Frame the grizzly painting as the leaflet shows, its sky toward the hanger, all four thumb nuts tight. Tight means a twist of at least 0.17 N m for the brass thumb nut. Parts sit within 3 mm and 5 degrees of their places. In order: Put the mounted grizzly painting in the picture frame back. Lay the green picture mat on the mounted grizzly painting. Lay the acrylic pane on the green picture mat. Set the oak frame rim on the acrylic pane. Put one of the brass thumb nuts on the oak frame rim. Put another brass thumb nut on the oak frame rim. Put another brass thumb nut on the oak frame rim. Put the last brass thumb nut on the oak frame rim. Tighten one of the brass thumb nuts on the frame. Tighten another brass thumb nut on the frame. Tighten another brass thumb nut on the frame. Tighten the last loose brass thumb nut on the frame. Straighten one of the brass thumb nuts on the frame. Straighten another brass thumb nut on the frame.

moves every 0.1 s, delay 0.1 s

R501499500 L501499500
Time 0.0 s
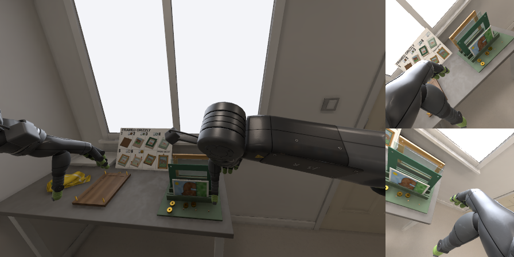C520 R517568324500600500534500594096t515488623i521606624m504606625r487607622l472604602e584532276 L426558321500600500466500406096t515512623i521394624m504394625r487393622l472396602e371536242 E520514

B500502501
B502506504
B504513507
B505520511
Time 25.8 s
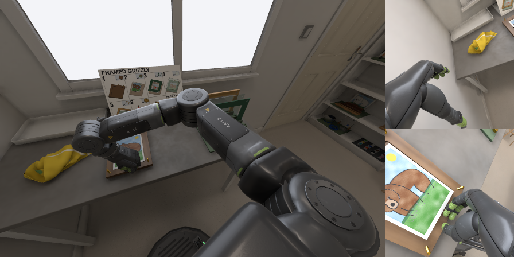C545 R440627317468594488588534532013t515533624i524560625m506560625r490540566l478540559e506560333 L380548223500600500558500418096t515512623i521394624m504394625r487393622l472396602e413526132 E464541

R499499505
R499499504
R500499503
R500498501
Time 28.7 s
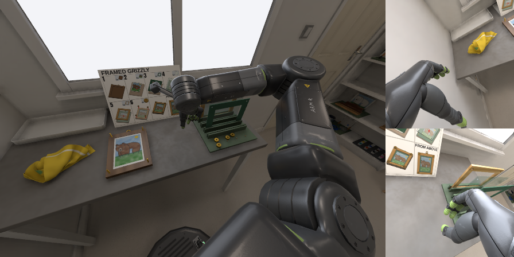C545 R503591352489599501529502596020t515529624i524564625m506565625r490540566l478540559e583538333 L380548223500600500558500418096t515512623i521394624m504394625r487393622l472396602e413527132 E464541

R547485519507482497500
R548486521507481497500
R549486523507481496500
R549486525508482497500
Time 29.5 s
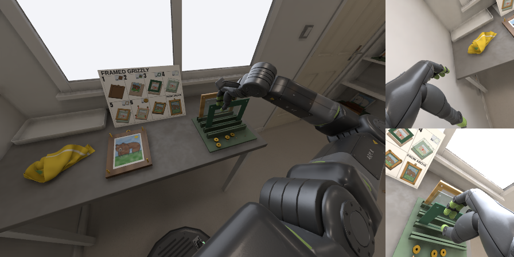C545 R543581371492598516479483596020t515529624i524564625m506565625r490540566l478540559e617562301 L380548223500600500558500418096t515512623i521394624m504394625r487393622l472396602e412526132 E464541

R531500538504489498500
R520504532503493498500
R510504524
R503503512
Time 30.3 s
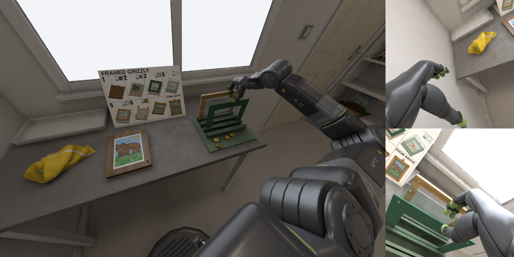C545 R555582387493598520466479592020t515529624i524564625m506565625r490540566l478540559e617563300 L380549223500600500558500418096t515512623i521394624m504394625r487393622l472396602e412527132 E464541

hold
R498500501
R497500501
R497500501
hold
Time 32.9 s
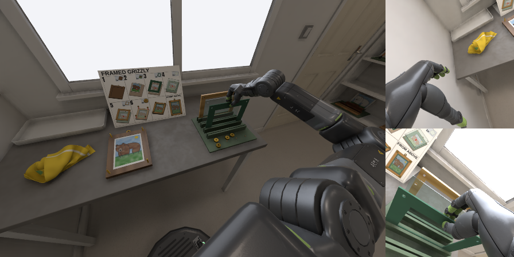C545 R554590387493598520467479592000t515538624i523552625m506552625r490540565l478540559e618563299 L380549223500600500558500418096t515512623i521394624m504394625r487393622l472396602e412527132 E464541

Rt503529486i497488494m498486491r500500497l501500497
Ri498487494m497485491r500500497
Rt503528487i498487494m496484491r500500497l501501498
Rr500500497l500501498
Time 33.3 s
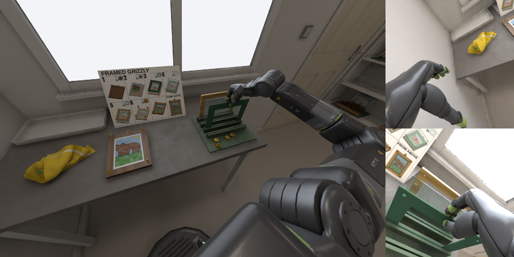C545 R554590387493598520467479592000t516540624i524552624m508552625r490540561l479540556e618563299 L380549223500600500558500418096t515512623i521394624m504394625r487393622l472396602e412527132 E464541

Rr500500497l500500498
Rl500500498
Rr500501497l500501498
R499494501e499504501
R500484501
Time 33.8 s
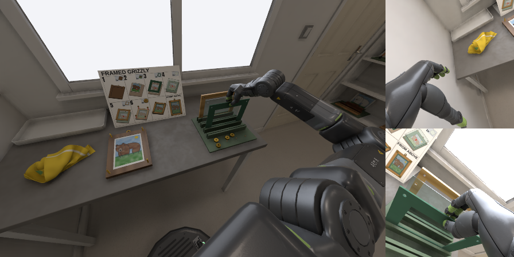C545 R554590387493598520467479592000t515540624i523552624m505552626r490541558l479541553e618563299 L380549223500600500558500418096t515512623i521394624m504394625r487393622l472396602e412527132 E464541

R497475500499501500500r499501499l500501498
R493471498498502500500
R482474495495505499500
R470481492491509497500r500502499
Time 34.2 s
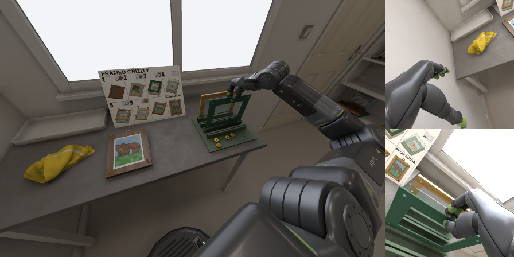C545 R553580386493598518468481593000t515540624i523552624m505551626r490542556l478542551e616561303 L380549223500600500558500418096t515512623i521394624m504394625r487393622l472396602e412527132 E464541

R460487489488512496500
R458493489486513496500
R460497489486513497500
R463499489486513498500
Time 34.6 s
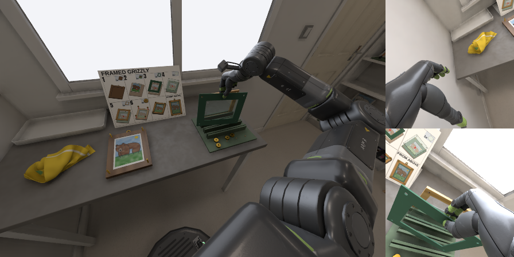C545 R538576381499600502484498599000t515540624i523552624m505551625r490543556l478542551e605548317 L380549223500600500558500418096t515512623i521394624m504394625r487393622l472396602e412527132 E464541

R466501490485514499500
R467502491485514499500
R468503492485514500500
R469504491485513500500e469482517
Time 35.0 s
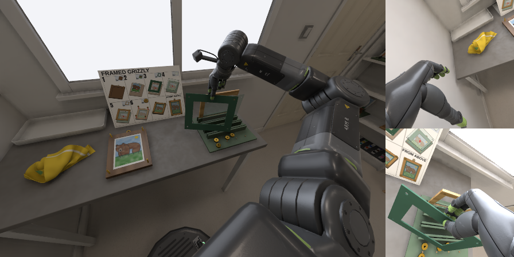C545 R524576377499598482503518598000t515540624i523552624m505551625r490543556l478542550e592540328 L380549223500600500558500418096t515512623i521394624m504394625r487393622l472396602e413527132 E464541

R471504492486513501500
R472504492486514502500
R473506492486514503500
R474507492486514504500
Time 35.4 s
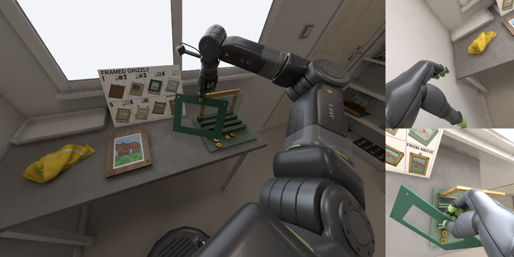C545 R513578372491593463521538590000t515539624i523552624m505551625r490543556l478542550e581535333 L380548223500600500558500418096t515512623i521394624m504394625r487393622l472396602e413526132 E464541

R474507492486513505500
R474507492486513505500
R475508491487513506500
R475509491487514506500
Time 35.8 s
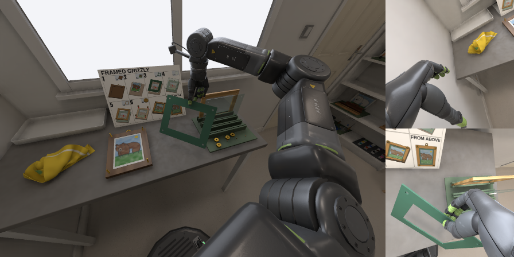C545 R501581368477583449534556576000t515539624i523552624m505551625r490543556l478542550e573535337 L380548223500600500558500418096t515512623i521394624m504394625r487393622l472396602e413526132 E464541

R476509492487514507500
R475510491487514508500t502528487i497488495
R476511491488514508500e494507504
R476512491489514509500e495506503
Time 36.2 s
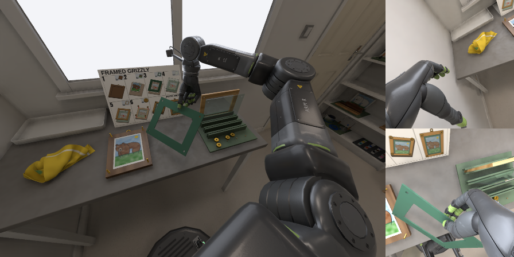C545 R490584364459570441540572557000t515539624i523552625m505551625r490543556l478542550e568538339 L380548223500600500558500418096t515512623i521394624m504394625r487393622l472396602e413526132 E464541

R476512490489514510500
R475513489489514510500
R475513490490514510500
R475515490491513511500
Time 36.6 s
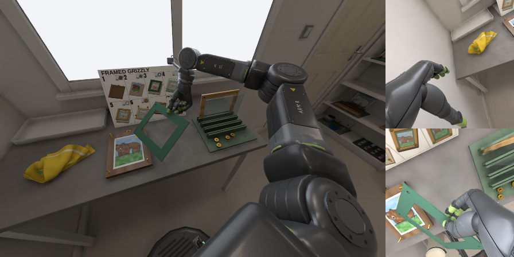C545 R479589360439554442539584537000t515539624i522552625m505550625r490543556l478542550e568543340 L380548223500600500558500418096t515512623i521394624m504394625r487393622l472396602e413527132 E464541

R474517489491513512500
R473518488491514512500
R472520487492514512500
R471523487493514513500t501528486
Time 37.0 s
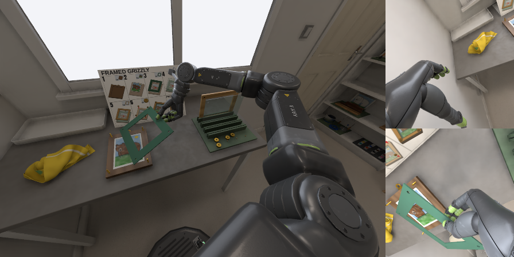C545 R467596356421536450531593519000t515539624i522552625m505550625r490543556l478542550e568549340 L380548223500600500558500418096t515512623i521394624m504394625r487393622l472396602e413526132 E464541

R471526487493513513500
R472529488494512512500e496518501
R476527490496510509500
R483523492
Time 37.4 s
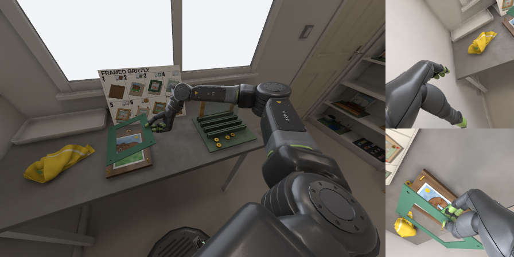C545 R455606352409518463517598506000t515539624i522552625m505550625r490543556l478542550e566557341 L380548223500600500558500418096t515512623i521394624m504394625r487393622l472396602e413526132 E464541

R490515495500502502500
hold
R500501500
hold
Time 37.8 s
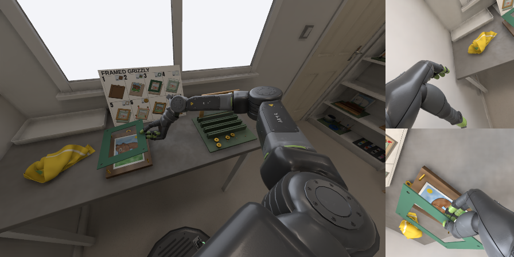C545 R451611350407515465514599505000t515539624i522552625m505550625r490543556l478542550e564559341 L380549223500600500558500418096t515512623i521394624m504394625r487393622l472396602e413527132 E464541

hold
hold
hold
hold
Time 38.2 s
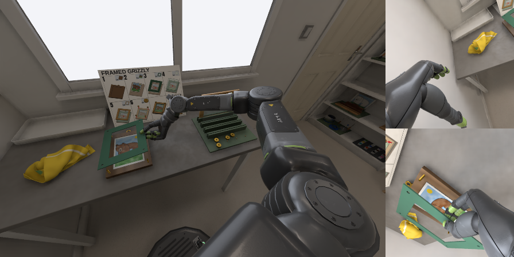C545 R451611350407515465514599506000t515539624i522552625m505550625r490543556l478542550e564559341 L380549223500600500558500418096t515512623i521394624m504394625r487393622l472396602e413527132 E464541

R501499500t500528486
R502499500
hold
hold
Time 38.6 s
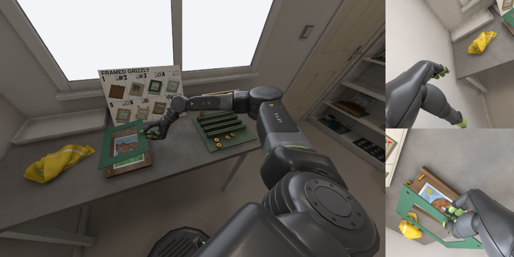C545 R452611350407515465514599506000t514539624i522552625m505551625r490543556l478542550e565559341 L380549223500600500558500418096t515512623i521394624m504394625r487393622l472396602e413527132 E464541

hold
R500505500502501501500
R500511500504501502500
R501514499505501502500
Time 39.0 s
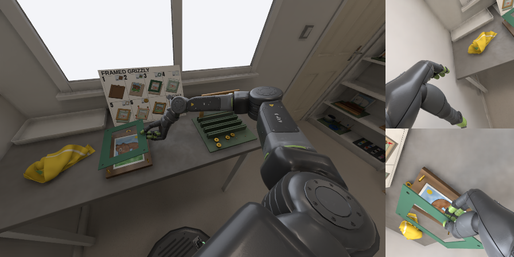C545 R452613350407515467513599508000t514539624i522552625m505551625r490543556l478542550e565560341 L380549223500600500558500418096t515512623i521394624m504394625r487393622l472396602e413527132 E464541

R501513499504501502500
R500512500
R500512500501500501500
R500510500
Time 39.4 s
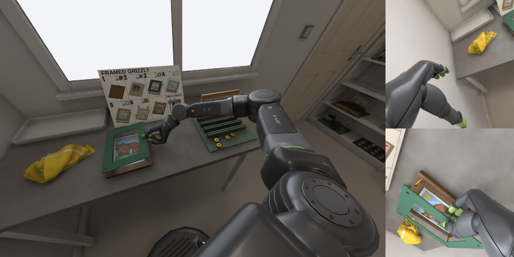C545 R451619350407515468512599512000t514539624i522552625m505551625r490543556l478542550e565562341 L380548223500600500558500418096t515512623i521394624m504394625r487393622l472396602e413527132 E464541

R501509500
R501505500
R500502500
R500500500
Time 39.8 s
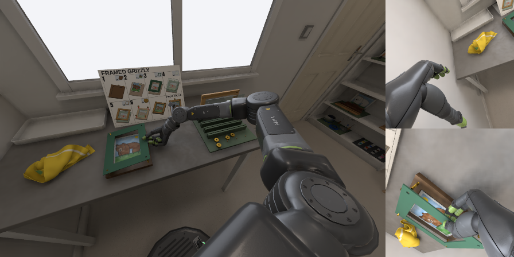C545 R452621350406515468511599512000t514539624i522552625m505551625r490543556l478542550e565563341 L380548223500600500558500418096t515512623i521394624m504394625r487393622l472396602e413527132 E464541

hold
hold
R501500500501500497500
R501501500502500494500
R500502500503500493500
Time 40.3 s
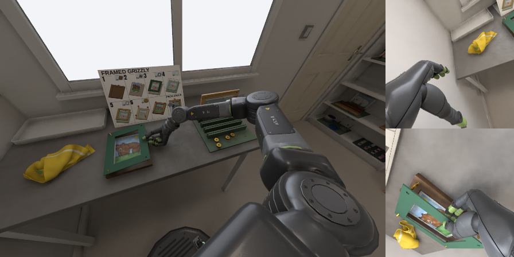C545 R452622350407519468515598514000t514539624i522552625m505551625r490543556l478542550e563562341 L380548223500600500558500418096t515512623i521394624m504394625r487393622l472396602e413527132 E464541

R500502500503500493500
R501502500503500492500
R501502501502500492500
R501502501502500494500e491489502
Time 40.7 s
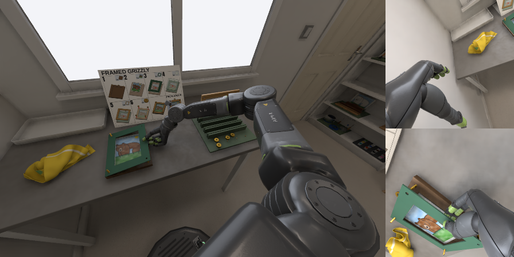C545 R452623350410530469526595517000t514540624i522552625m505551625r490543556l478542550e560558342 L380549223500600500558500418096t515512623i521394624m504394625r487393622l472396602e413527132 E464541

R501501501502500495500
Rt500527487
hold
hold
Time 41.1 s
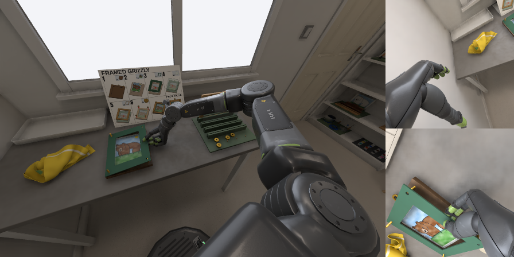C545 R452624350411534469530594519000t514540624i522553625m505551626r490543556l478542550e558555343 L380549223500600500558500418096t515512623i521394624m504394625r487393622l472396602e413526132 E464541

R501499500501500496500t499514495i499494498m500492496
R501498500503500493500t501500500i500499500m500499500
R501499500504500491500t500499500i500501500m500501500
R501501500504500491500t500499499i500501499m500501499
R502502500503500491500t499499499i500502499m500502499
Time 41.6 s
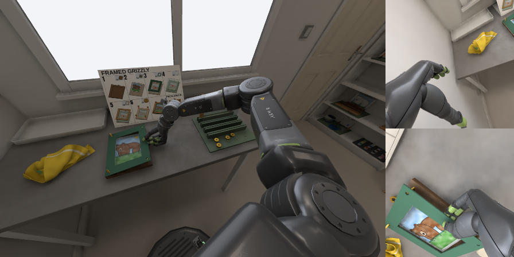C545 R452624350415544471538590522001t515537624i523554626m505553626r490543556l478542550e554551343 L380548223500600500558500418096t515512623i521394624m504394625r487393622l472396602e413526132 E464541

R503501501503500491500t499498500i500503500m500502500
R504501502504500490500m499503500
R504502502504500490500t500499500m499501500
R504502502503500492500t500501500
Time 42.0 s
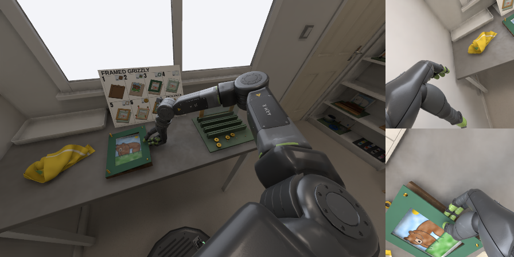C545 R453626351422556473550582527006t514535624i523557625m505556626r490543556l478542550e549548343 L380548223500600500558500418096t515512623i521394624m504394625r487393622l472396602e413526132 E464541

R505503502503500493500
R506502502503500494500
R507501502502500495500
R509500503501500496500
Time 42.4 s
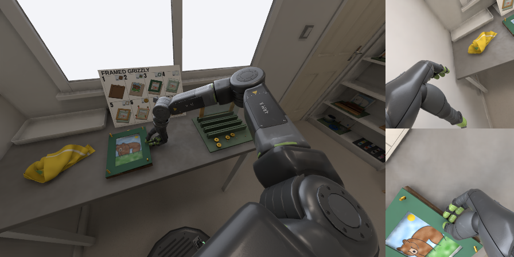C545 R456627351427564476558576530005t514536624i523557625m505556626r490543556l478542550e547546343 L380549223500600500558500418096t515512623i521394624m504394625r487393622l472396602e413526132 E464541

R509500504m501503500r500499502l500499501
Rt501499500r500496504l501497503
R503500501500500499500i501501500r500499505l500499504
Rr500499503l500499503
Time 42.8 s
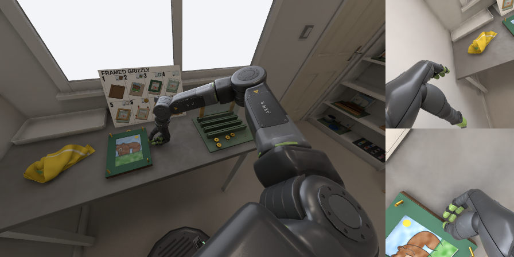C545 R458627352429567476560574530007t514536624i523557625m505558626r490541559l478540553e547546343 L380548223500600500558500418096t515512623i521394624m504394625r487393622l472396602e413526132 E464541

Rm501500499r500501504l501499505
hold
R504492501502498500500t500497501i500503500m500503500r500501503l501500504
R510479503504495499500m500503500r500500502l500500502
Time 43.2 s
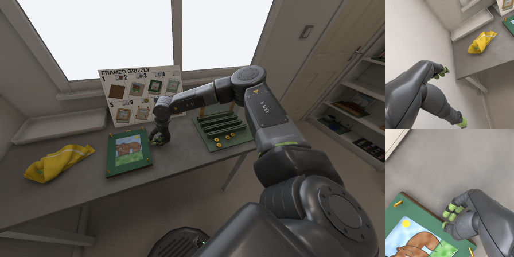C545 R458627352430567476560574530008t515536624i524558625m506558625r490542563l479539558e548545343 L380549223500600500558500418096t515512623i521394624m504394625r487393622l472396602e413527132 E464541

R520467505507491497500t500494500i500506500m500506500
R530462507509488495500i500504500m500504500r500499501e527475494
R536464509511486494500r500499501
R538467510511485494500
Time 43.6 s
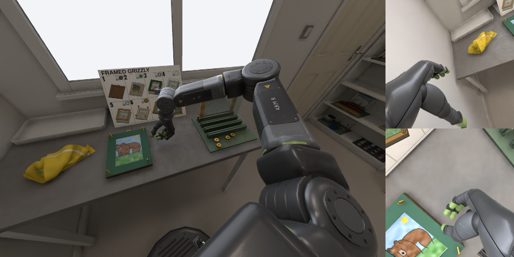C545 R468615355437573475559567546019t515530624i524564625m506564625r490541565l479539559e558537341 L380549223500600500558500418096t515512623i521394624m504394625r487393622l472396602e413527132 E464541

R537472509511485494500
R536474509511484494500
R535477509512484494500
R535479510512485494500
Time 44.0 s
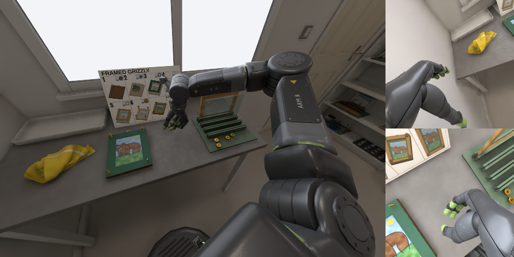C545 R483604358449582475551553568020t515529624i524564625m506564625r490541566l479539559e571533336 L380549223500600500558500418096t515512623i521394624m504394625r487393622l472396602e413527132 E464541

R534480510512485494500
R533481510511484494500
R533482510511484494500e531510487
R533482511512485494500
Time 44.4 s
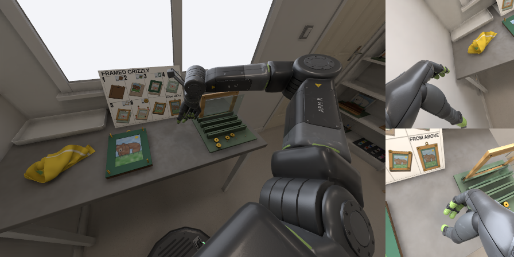C545 R497596362461590479538536585020t515529624i524564625m506564625r490541566l479539559e584535331 L380549223500600500558500418096t515512623i521394624m504394625r487393622l472396602e413527132 E464540

R533483511512485494500
R533484512512485494500
R534485513512485494500
R534485513512485494500
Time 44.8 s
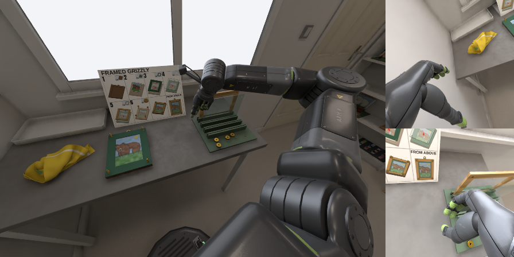C545 R511590367473595488521518596020t515529624i524564625m506564625r490541566l479539559e597541324 L380548223500600500558500418096t515512623i521394624m504394625r487393622l472396602e413527132 E464541

R534486514512485494500
R535487516512484493500
R536488518511484494500
R537488521511485494500
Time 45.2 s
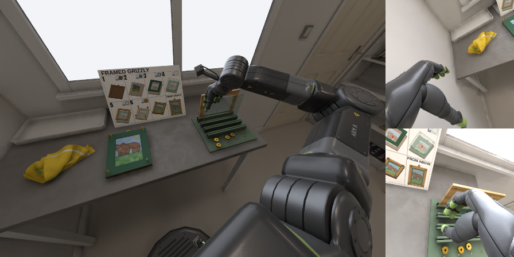C545 R526584373483598499500501600020t515529624i524564625m506564625r490541566l479539559e607550315 L380548223500600500558500418096t515512623i521394624m504394625r487393622l472396602e413527132 E464541

R539490524512485494500
R539491529512484494500
R537495533511485494500e510519484
R531499537510487494500e505512492
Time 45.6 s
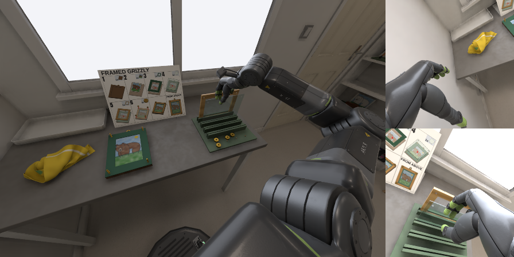C545 R542580383489599512478486597020t515529624i524564625m506564625r490541566l479539559e613559308 L380548223500600500558500418096t515512623i521394624m504394625r487393622l472396602e412527132 E464541

R523503535508491496500
R513505529505495498500
R505504518
R501501509
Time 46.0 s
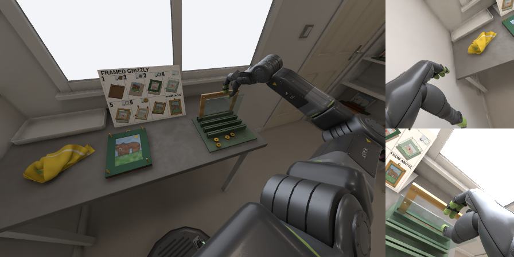C545 R551581396492598520467479592020t515529624i524564625m506564625r490541566l479539559e613559308 L380548223500600500558500418096t515512623i521394624m504394625r487393622l472396602e412526132 E464541

hold
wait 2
R499500500
hold
R498501500
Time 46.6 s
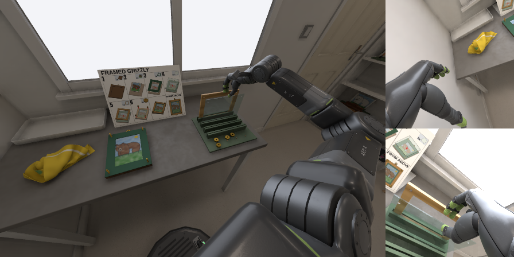C545 R551581397492598520467478592020t515529624i524564625m506564625r490541566l479539559e613559308 L380548223500600500558500418096t515512623i521394624m504394625r487393622l472396602e412526132 E464541

R497501500
hold
hold
hold
R499507501499500499500
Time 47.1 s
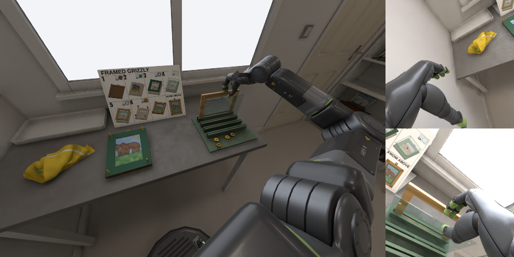C545 R551582397492598520467479592020t515529624i524564625m506564625r490541566l479539559e613558308 L380548223500600500558500418096t515512623i521394624m504394625r487393622l472396602e413526132 E464541

R499516501
R499519501
R499516501
R499509500
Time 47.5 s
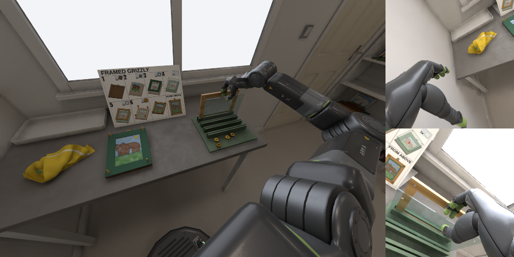C545 R551588397493598519467480592020t515529624i524564625m506564625r490541566l479539559e613559307 L380548223500600500558500418096t515512623i521394624m504394625r487393622l472396602e413526132 E464541

hold
hold
hold
Rt500504500i500496500m500495500
hold
